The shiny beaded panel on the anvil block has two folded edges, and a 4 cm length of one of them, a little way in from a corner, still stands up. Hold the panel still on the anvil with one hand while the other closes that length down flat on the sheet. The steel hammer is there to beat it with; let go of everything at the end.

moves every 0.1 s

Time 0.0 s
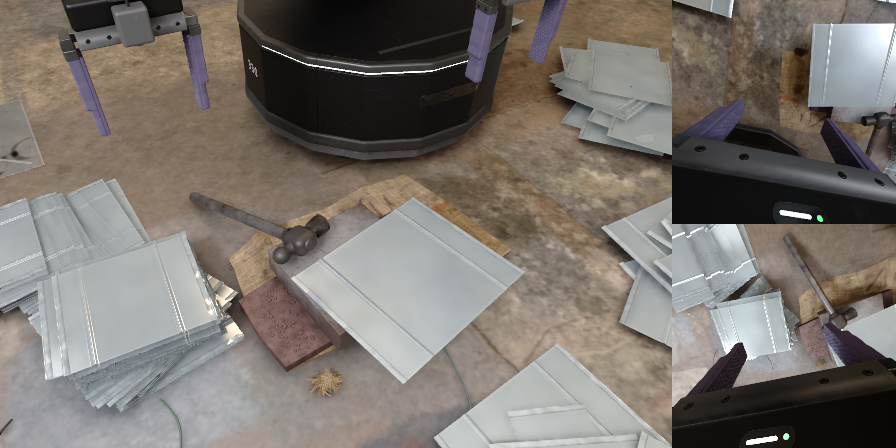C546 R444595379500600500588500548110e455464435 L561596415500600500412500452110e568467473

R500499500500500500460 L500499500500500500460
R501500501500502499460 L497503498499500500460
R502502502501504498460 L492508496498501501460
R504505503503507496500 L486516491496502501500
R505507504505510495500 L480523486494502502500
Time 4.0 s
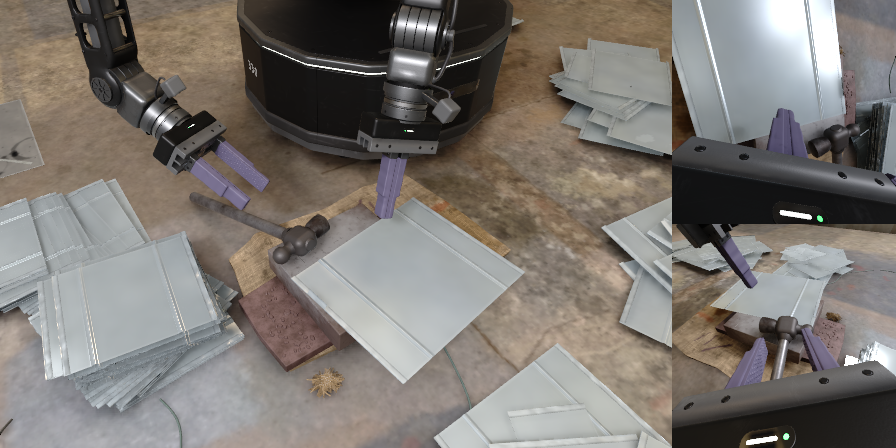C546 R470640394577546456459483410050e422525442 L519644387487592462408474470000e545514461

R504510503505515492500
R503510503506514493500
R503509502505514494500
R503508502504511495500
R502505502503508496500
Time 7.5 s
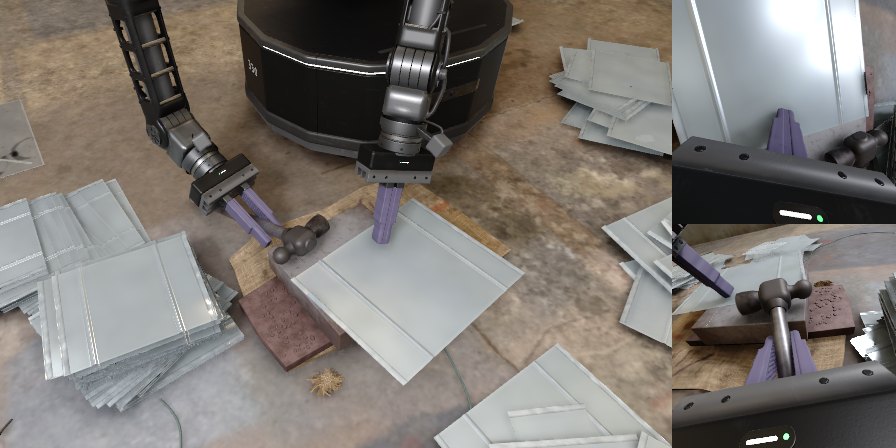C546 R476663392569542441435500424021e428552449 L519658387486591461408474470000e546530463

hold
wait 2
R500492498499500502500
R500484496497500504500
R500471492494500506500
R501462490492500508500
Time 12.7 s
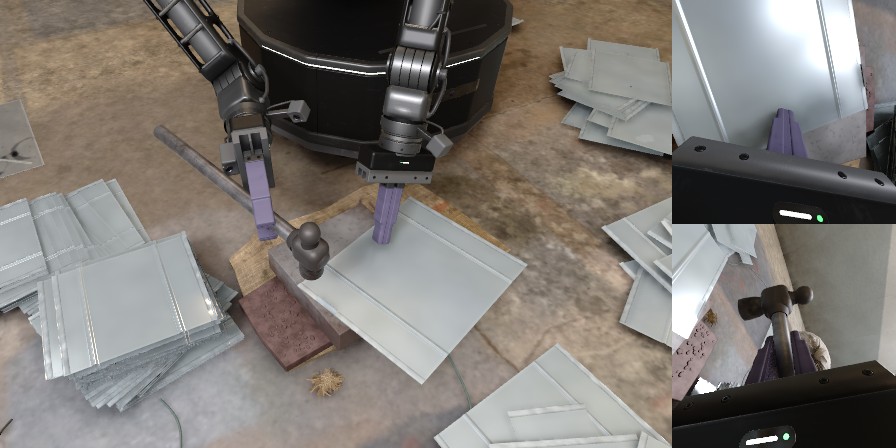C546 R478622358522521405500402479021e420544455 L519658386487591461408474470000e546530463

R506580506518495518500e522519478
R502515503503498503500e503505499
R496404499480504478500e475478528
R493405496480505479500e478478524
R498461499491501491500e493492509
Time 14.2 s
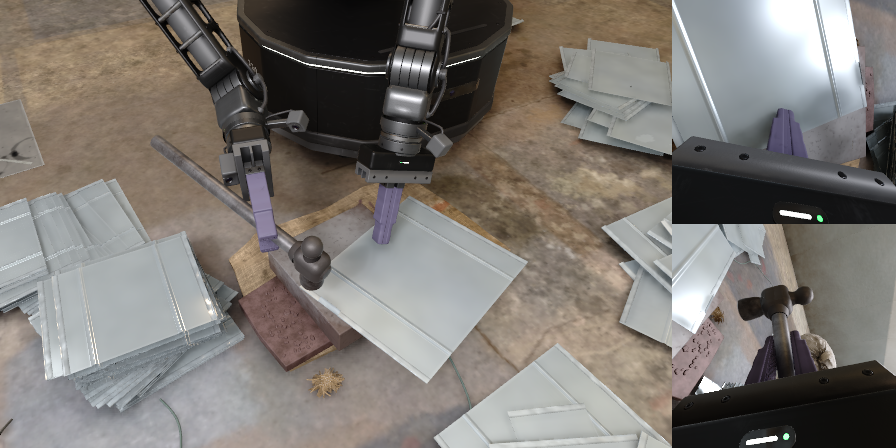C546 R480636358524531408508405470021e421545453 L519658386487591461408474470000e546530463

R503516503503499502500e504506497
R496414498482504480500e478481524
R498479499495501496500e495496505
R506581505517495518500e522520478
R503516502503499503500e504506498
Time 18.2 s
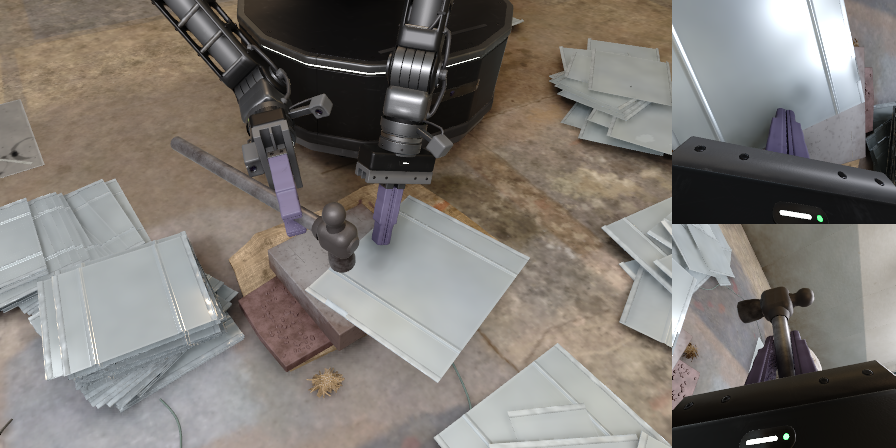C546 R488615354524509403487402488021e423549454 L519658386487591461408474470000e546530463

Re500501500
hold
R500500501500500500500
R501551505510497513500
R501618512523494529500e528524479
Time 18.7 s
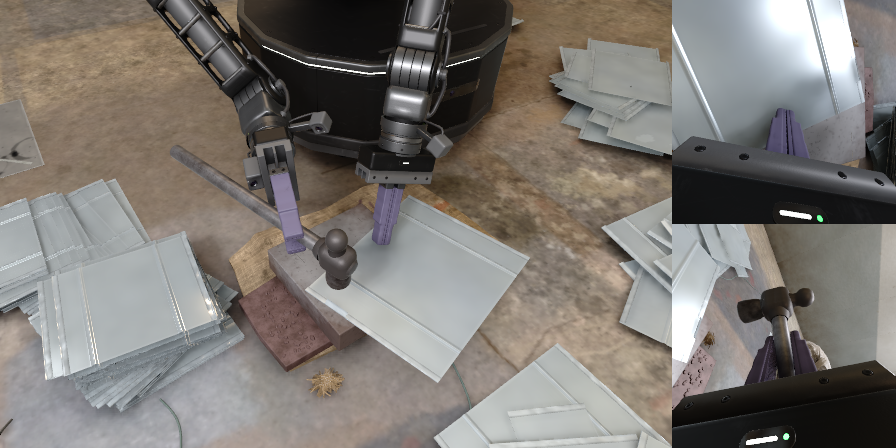C546 R488633355524524406503403476021e425550452 L519658386486591461408474470000e546530463

R500555507510497513500e513514493
R500423495484503480500e482487516
R499452497492502490500e486486508
R501570507514496518500e518513486
R502549506509497511500e512512492
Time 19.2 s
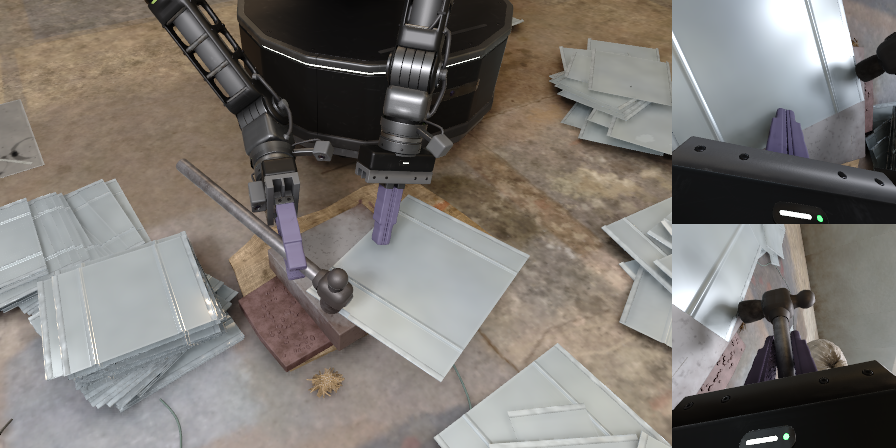C546 R488643355523529407510404473023e429554449 L519658386486591461408474470000e546530463

R500425494485503481500e482486515
R498452496493502491500e486486508
R500569507515496518500e518513486
R502548507509497511500e512513492
R501424494484504481500e482487515
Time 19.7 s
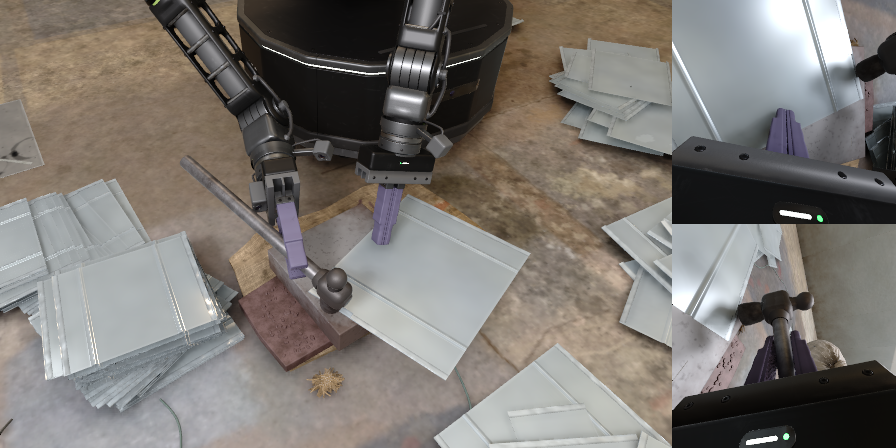C546 R488637356524526407504403474021e429555450 L519658386486591461408474470000e546530463

R498451496492502490500e486487507
R500568507514495517500e518513486
R502548507508497511500e513512492
R500424494484504481500e483487514
R497503498503500503500e499496496 L500500500500500500500
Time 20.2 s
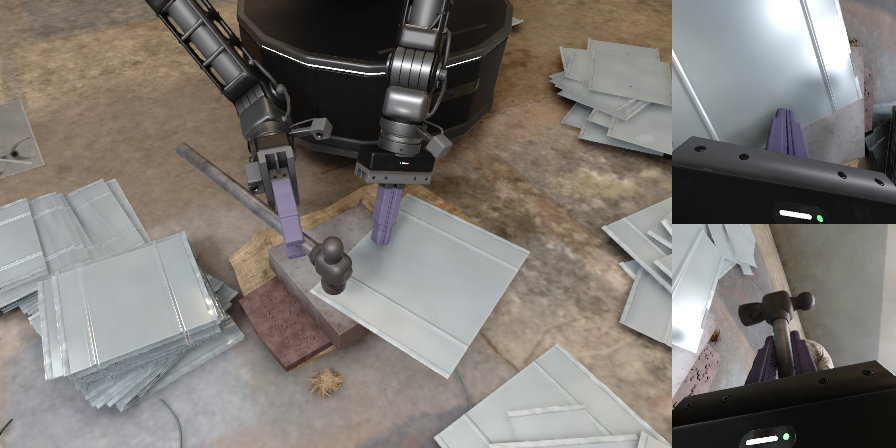C546 R487626354524518405498402481021e426552452 L518657386486591461408473471000e546530463

R499555502
hold
hold
hold
R499488500498499499500 L503496498497499501500
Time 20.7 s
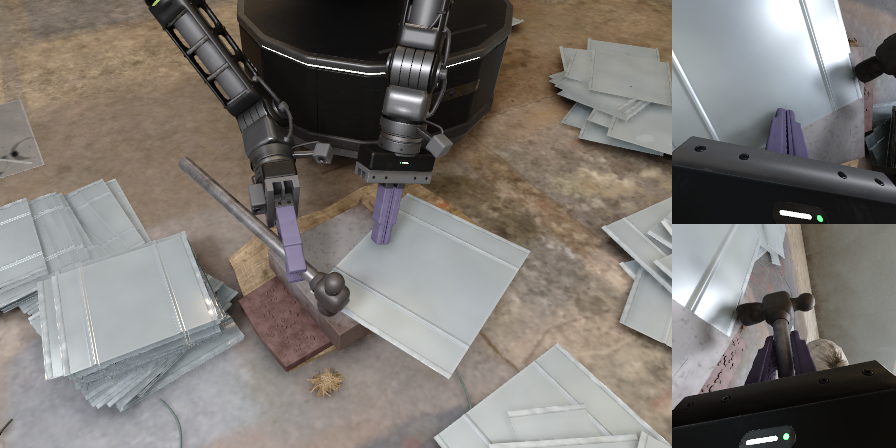C546 R488642355524530408510405471021e430555449 L519657386486591461408473470000e546530463

R499477499496499496500 L506492494495498502500
R499465495492500493500 L512492487491498503500
R499461494491500491500 L516495483488497504500
R499459493491500491500e493495507 L514502487490497503500
R499461494491501491500 L509507492494498502500
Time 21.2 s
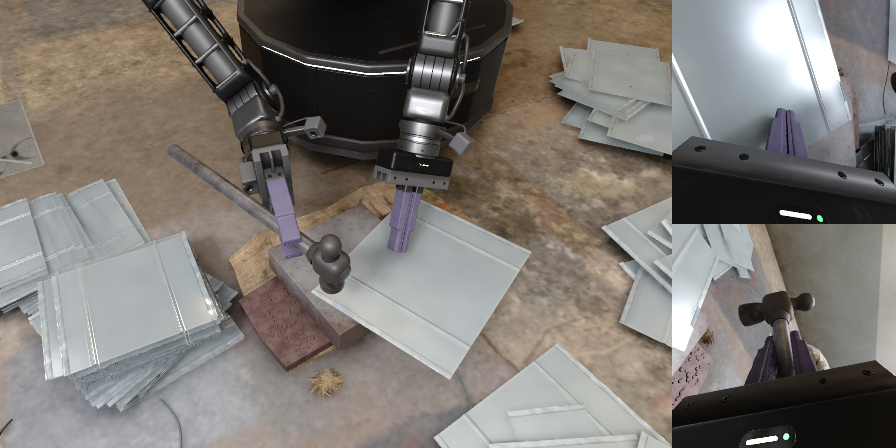C546 R487624353527515405497401483021e425550451 L525656379484583446411464471000e550529461

R499466495492501492500 L504510497497499501500
R499474496493500494500 L501511500
R500485498 L498511502
L496511502
R500497500499500499500 L492511502
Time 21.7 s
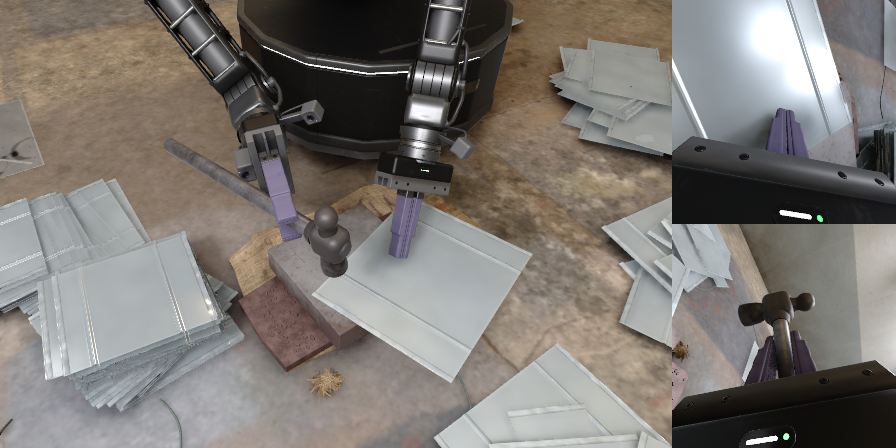C546 R487615351528506404490401491021e424548452 L525657377484581443412462472000e550532462

L488511502
R500498500499500499500 L486511504
L487511505
R501498500499500499500 L492512505
hold
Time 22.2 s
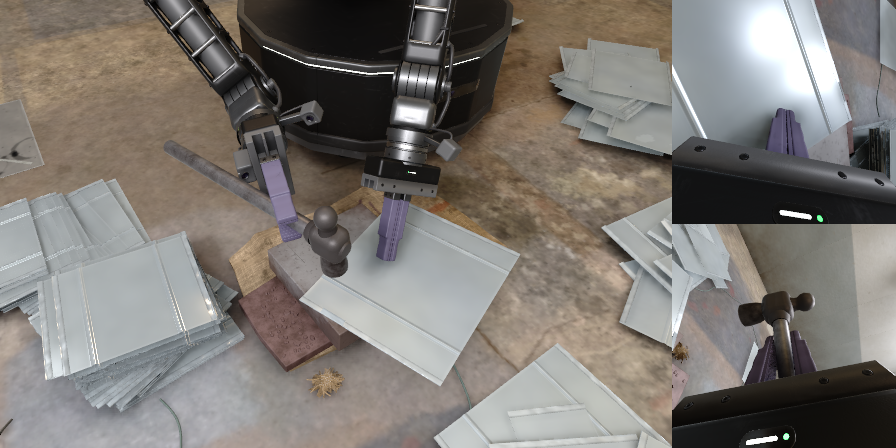C546 R487615351528505404489401491021e424549452 L520657376484581443412463472000e546535464

hold
L500511507
R500497500
hold
hold
hold
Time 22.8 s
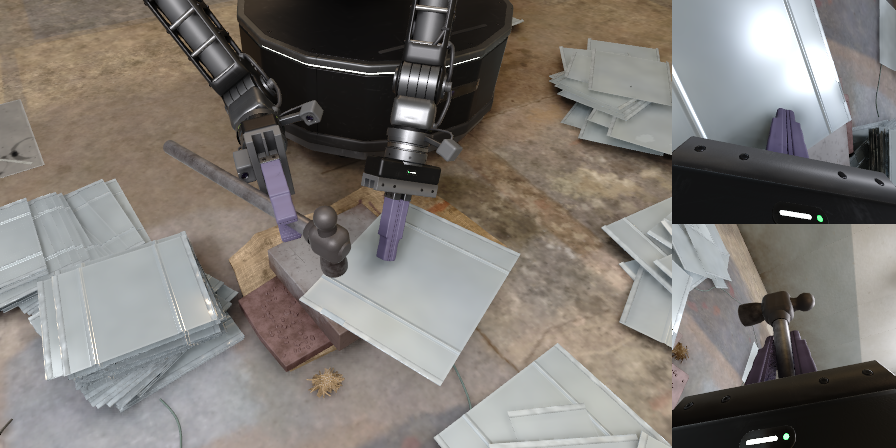C546 R487615351528505404489401491021e424549452 L520657376484580443412462472000e546535464

R504497495499500498500
R506509491501499500500
R503573502514496516500
R497617516524494528500e525520484
R499520506504498505500e503504500
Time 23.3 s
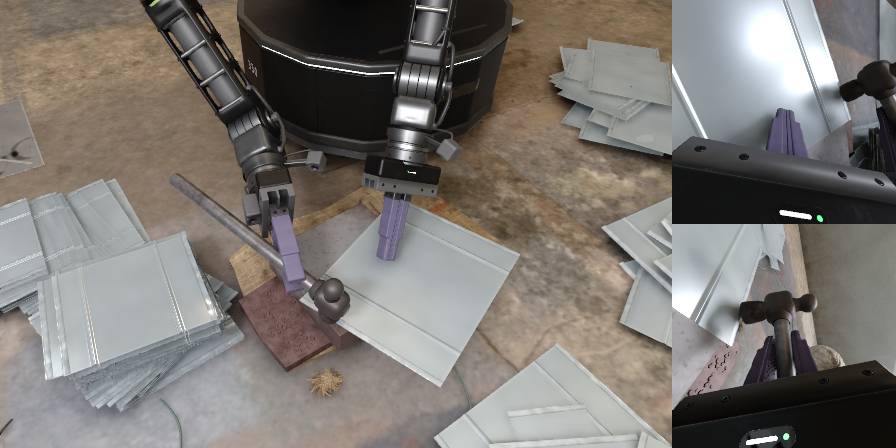C546 R487643351528528408511404474022e431554446 L520657376484580443412462472000e546535464

R504416492484503479500e481485513 L500511506
R500481498497501496500e494495502
R496583513517495520500e518515489
R500517505503499503500e503504500
R504416491484504480500e481484512
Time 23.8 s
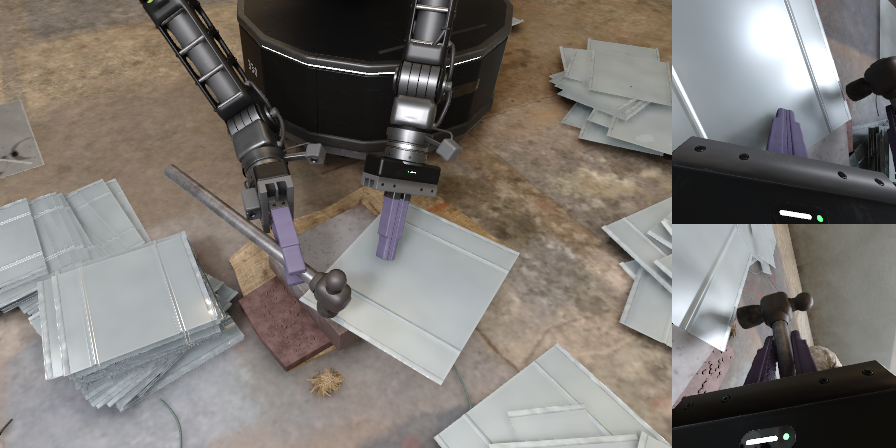C546 R488633351529520406501402480021e430554448 L520657377483581443412462472000e546535464

R500481498497501497500e494495503
R496582513517495520500e518514488
R500517505503498503500e503503499
R504415491484503479500e481484512
R500481497497501497500e495494501
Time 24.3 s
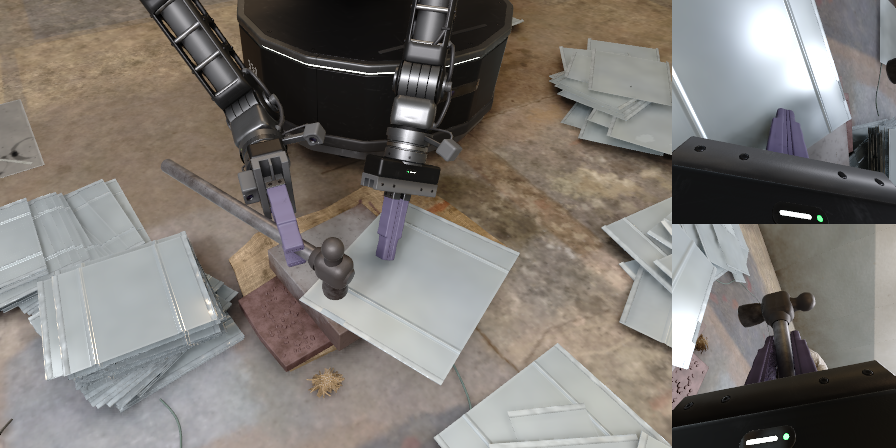C546 R488624349529512405495401485021e427551449 L520657377483581443412462472000e546535464

R497583513517495521500e518514488
R500517505503499504500e503504499
R505402489481505476500e479483514
R502403487481505477500e482484512
R500462496
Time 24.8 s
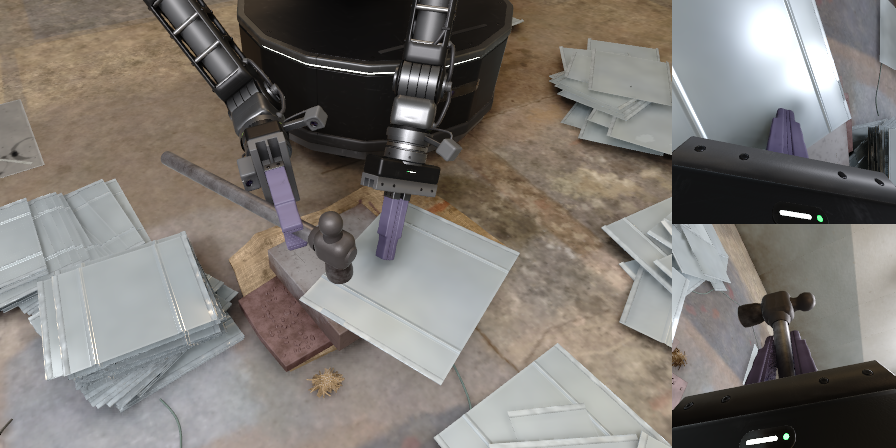C546 R488615348528505404486401491021e426550450 L520657377483581443412462472000e546535464

hold
R500497500
R501497501
R504497504500502500500
R506510507502503503500
R503573514514499519500e514516494
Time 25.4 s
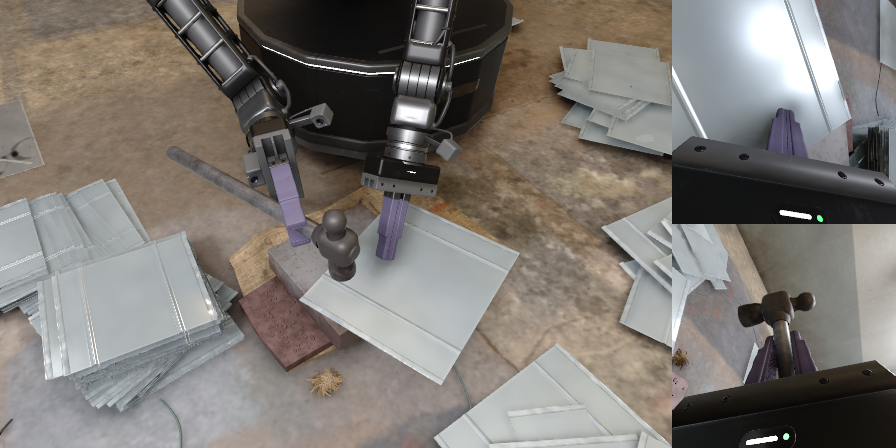C546 R490617350526507404489401490021e426551451 L520657377483581443412462472000e546535464

R497616519523495529500e524522486
R499519505504498504500e503504499
R504416491484503478500e481484513
R500481497497501497500e495494501
R497583512518496521500e518514488
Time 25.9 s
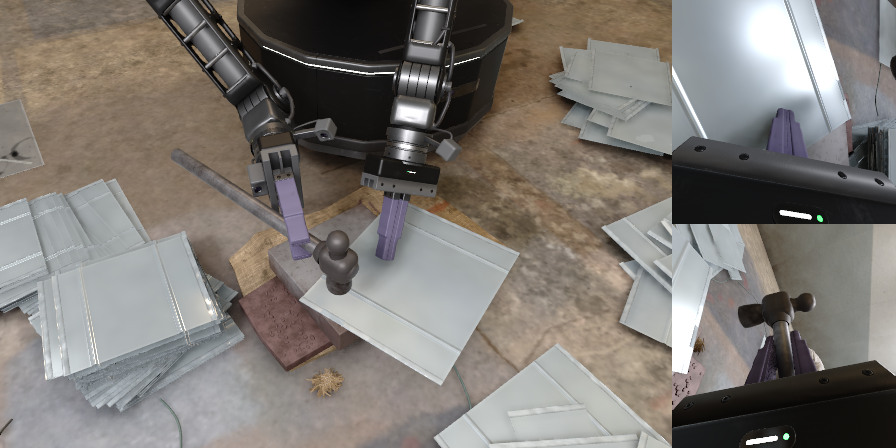C546 R490630352525519405501402481021e428553450 L520657377483580443412462472000e546535464

R500516504503499503500e503504499
R504416492484503479500e481485512
R500481497498501497500e495495501
R496582512517496521500e519514488
R500516504503499503500e504504499
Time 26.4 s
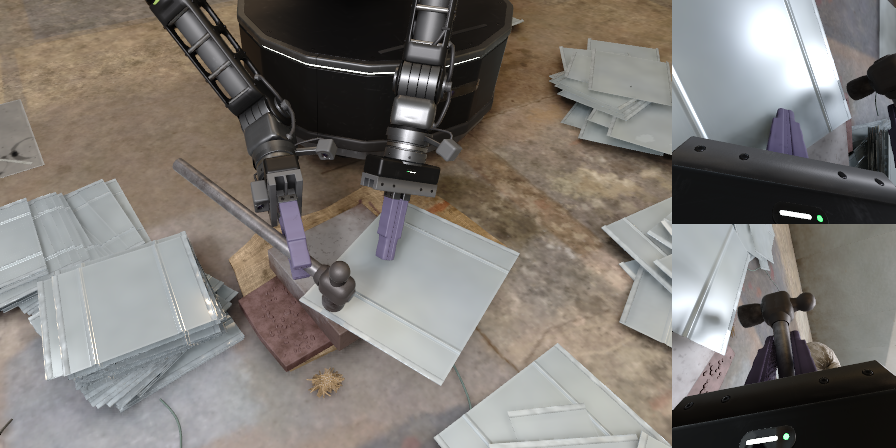C546 R489643353524529407512404473022e432556448 L520657377483581443412462472000e546535464

R504416491484504479500e481486513
R500481497497501497500e495496502
R496582512517496520500e519515488
R500516504502500503500e504505499
R504416491483504479500e482486513
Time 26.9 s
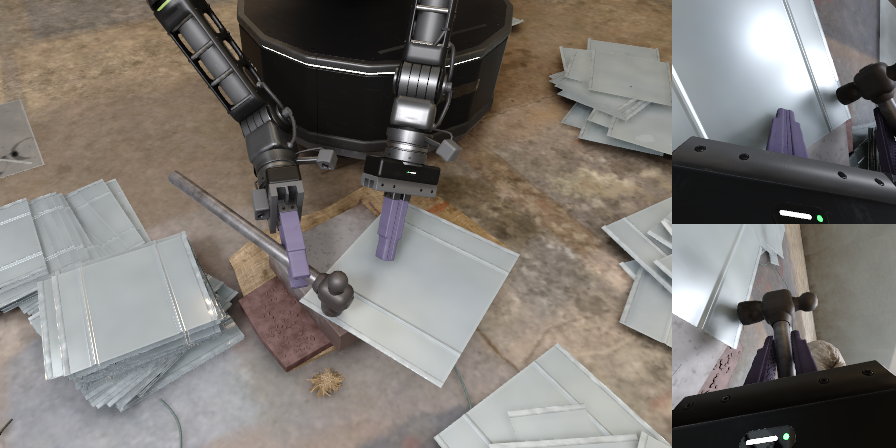C546 R490639353524525406507403476022e431556449 L520657377483581443412462472000e546535464

R500481497497501497500e495496502
R496583513517496521500e518514488
R500516505502499503500e503504499
R504403489481504476500e479484515
R502405486482504478500e482484512
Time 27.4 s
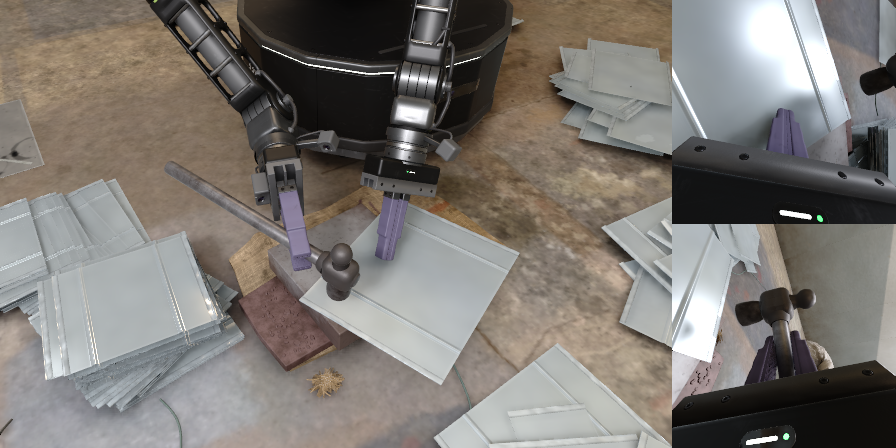C546 R490623351523513404495401486021e427554451 L520657376483581443412462472000e546535464

R501463496493501491500
hold
hold
R498497499
R495510500502500504500
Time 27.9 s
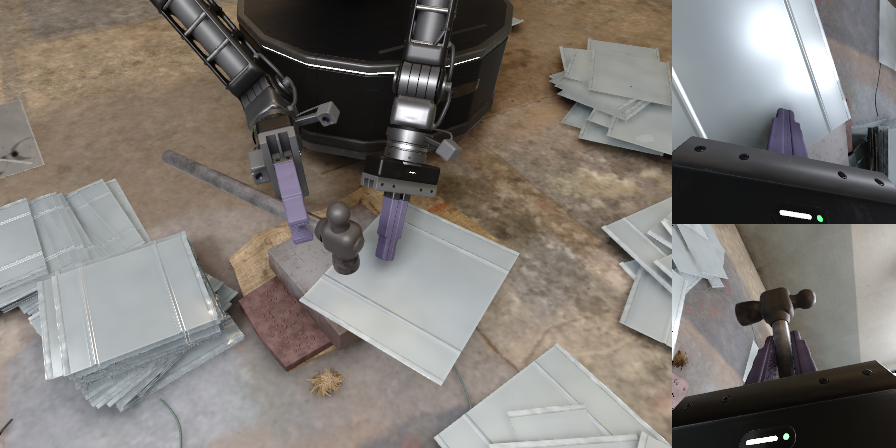C546 R490615350523506403487401491021e426552452 L520657376483581443412462472000e546535464

R497574506514497520500
R499616512522495530500e530524481
R500519504503499504500e505507500
R501417495486503477500e477483516
R499481497499501497500e493494502
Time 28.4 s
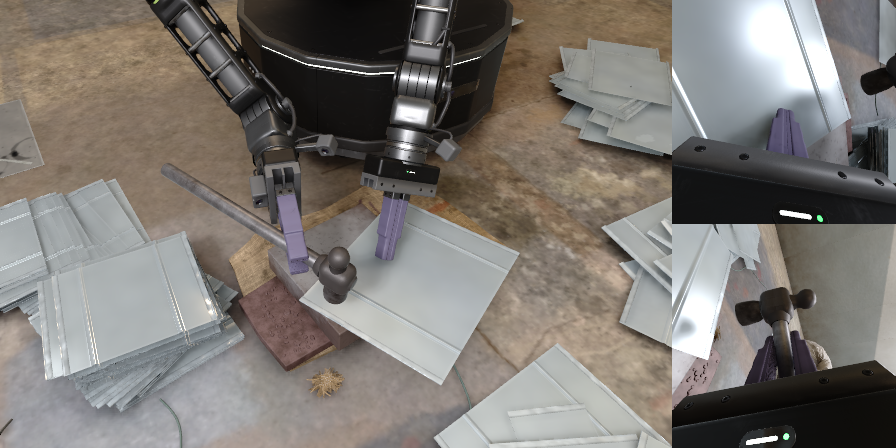C546 R489632351523519405503402481021e428554451 L520657377483581443412462472000e546535464

R500582508516497522500e523518486
R501517503503500503500e505505498
R501416494485503478500e477482514
R498482498497501497500e495496502
R500583509515496522500e524519486
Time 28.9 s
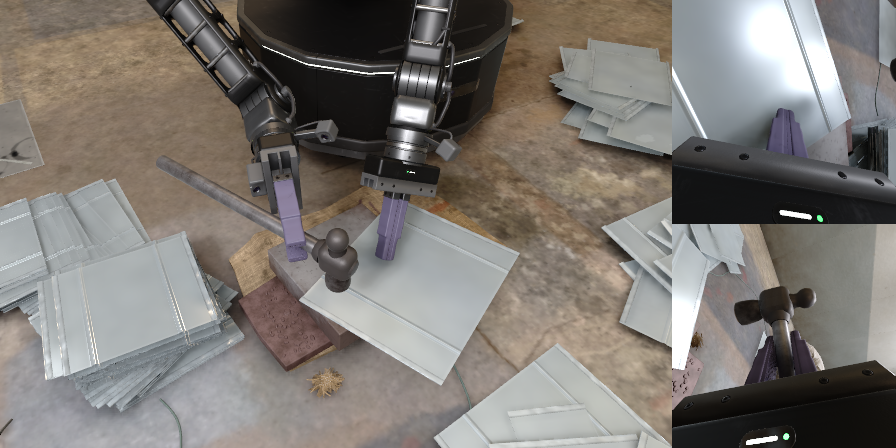C546 R489630350522519404503402481021e429554450 L520657377483580443412462472000e546535464

R501516503502499503500e505506498
R501416494485504478500e477483515
R499482498498502497500e495496502
R500582509515496522500e524518486
R500517504502499504500e505506499
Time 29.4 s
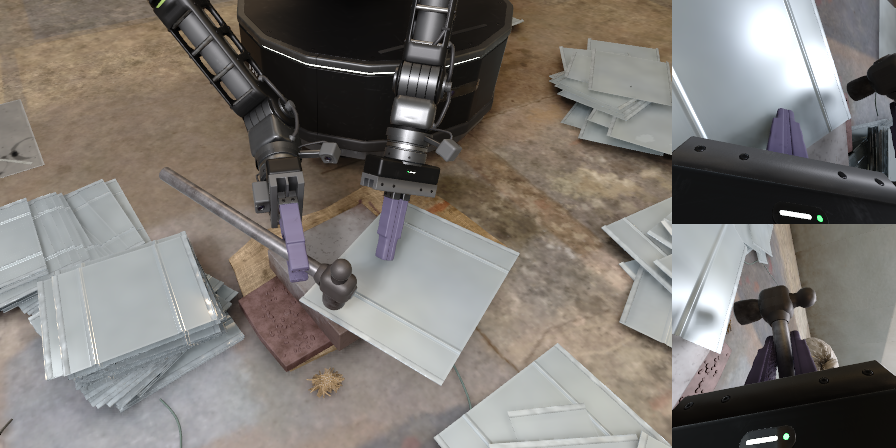C546 R489643352520528406514404474021e433558448 L520657377483581443412462472000e546535464

R500404493483505474500e475481517
R498406489484505476500e478481513
R500463497493501491500
hold
hold
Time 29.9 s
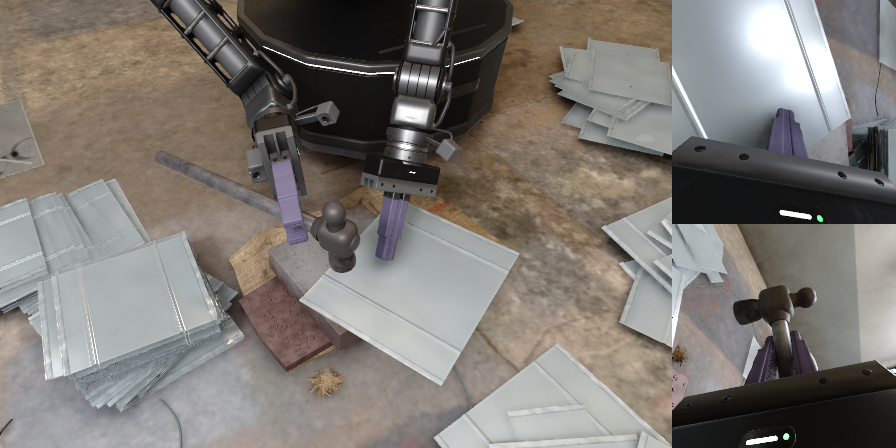C546 R489615350520507402488401490021e426552453 L520657377483581443412462472000e546535464

R500500503501500498500 L502507505
R499503506504499495500 L502501506
R497507510507499492500 L503490506
R495509514509499489500 L504477506501500499540
R495511517511498488500 L504463505500500500540
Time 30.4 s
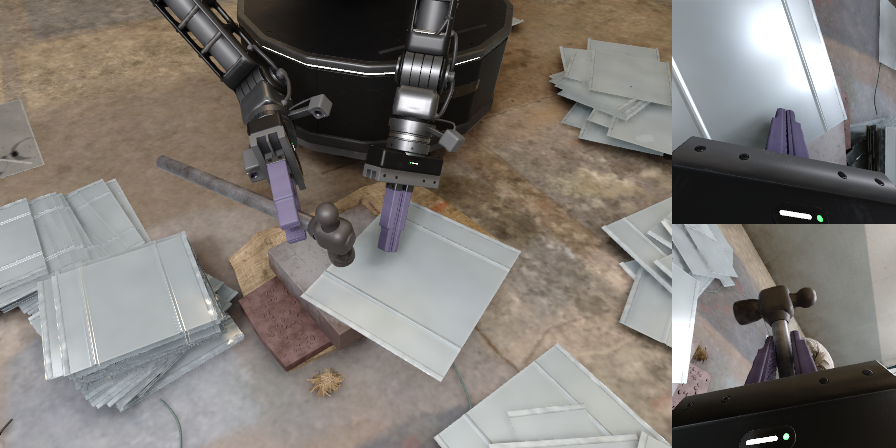C546 R488618353522514403479404481021e423550455 L521654378484581444412463471000e546527462

R496512517512498488500 L505457507500500500540
R496513518512499487500e491492511 L506455508500500500540
R495513518512499487500e492493512 L507458508501500500540
R495512518512498487500e492492511 L505467507501500500540
R495512518512498487500e493491509 L503478505500500500538
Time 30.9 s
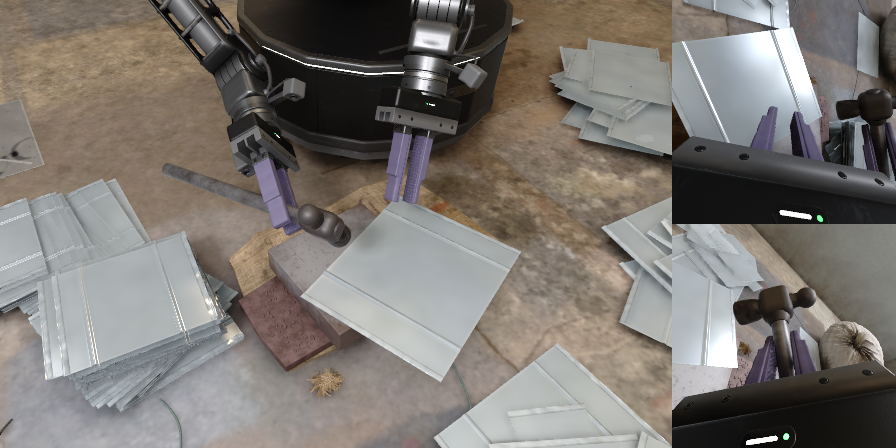C546 R485626363530530410459419459021e418544461 L524632382484581444412463471021e548502461

R496513518512498487500e494493509 L501489503
R496512518512498487500e495494509
R495512518512499487500e495494507 L500499500
R495511518512499488500e496494505
R496511518512498488500
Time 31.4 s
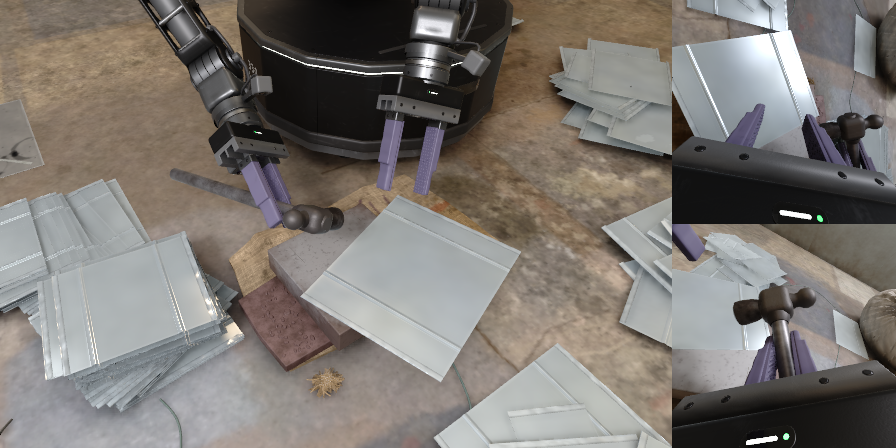C546 R482635374544543421442446439021e415540465 L524628383484582444412463471055e548499462

R496512519512498487500
R496514519512499487500
R496516519512499487500
R496521519512498487500
R496526519511498488500
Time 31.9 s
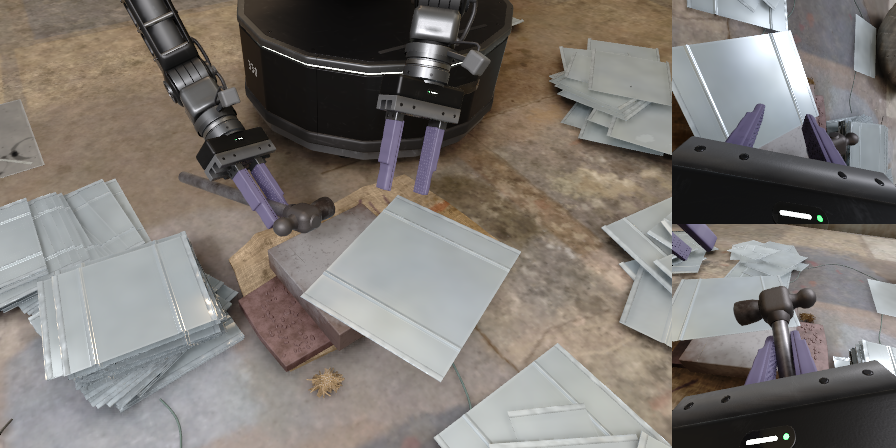C546 R480646384558548434435477427021e416537457 L524628383484581444412463471055e548499462

R496527515509499491500
R497526511507500494500
R499521506
R500515502501500499500
R499510500500500499500
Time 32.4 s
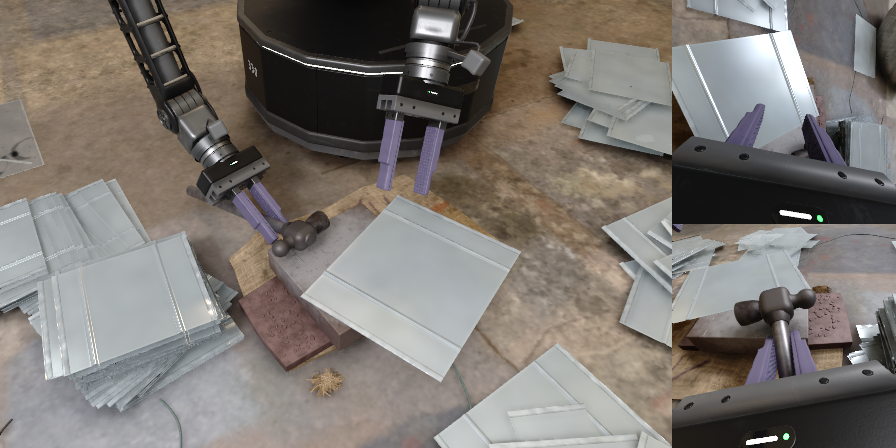C546 R479660389563549440435492425021e422545452 L524628383484582444412463471055e548499462

R500505499
hold
hold
R500501500501500501521
hold
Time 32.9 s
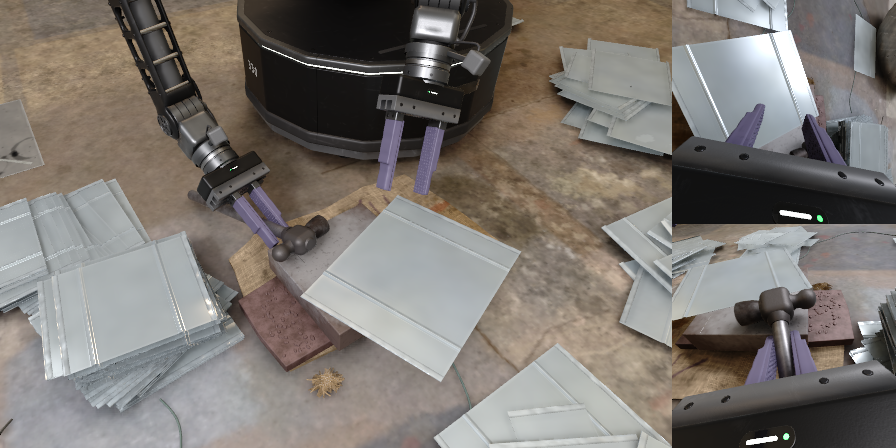C546 R479661389563549440435493425021e423547451 L524628383484581444412463471055e548499462

hold
hold
hold
hold
hold
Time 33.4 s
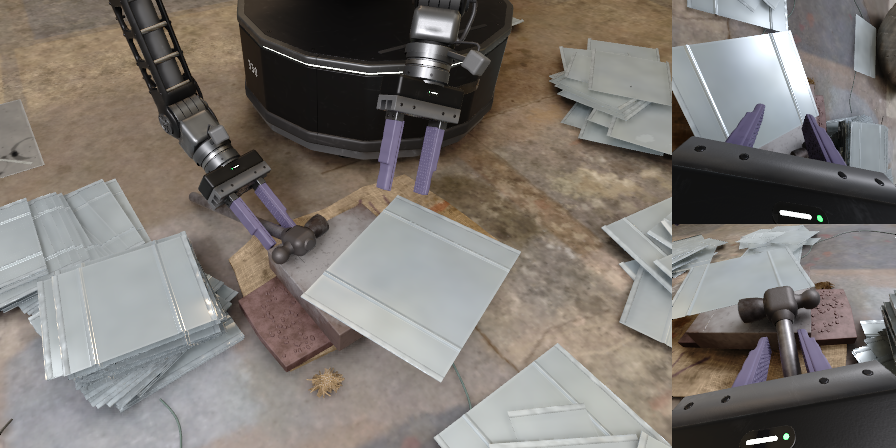C546 R479661390564549440435493424040e423547452 L524628383484581444412463471055e548499462

hold
R498499496
R497494498
R497487500
R497478504
R496468505
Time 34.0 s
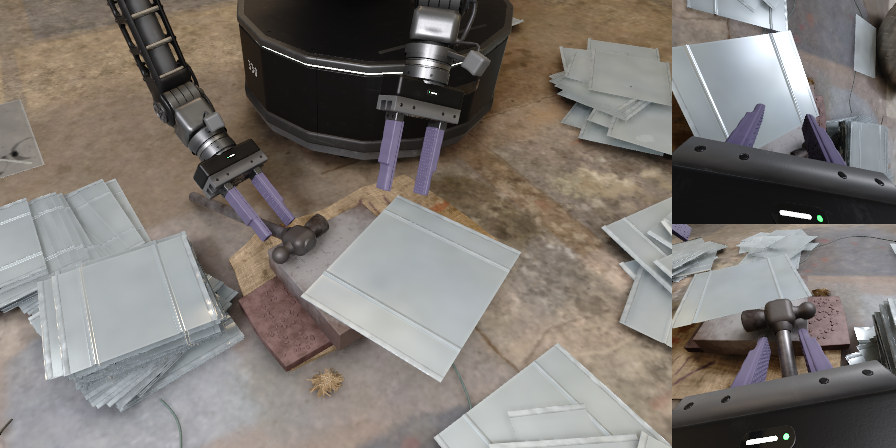C546 R478654390563549440434492425042e420541452 L524628383484581444412463471055e548499462

R496461506
R498457505
R499456502
R500458501
R501467500
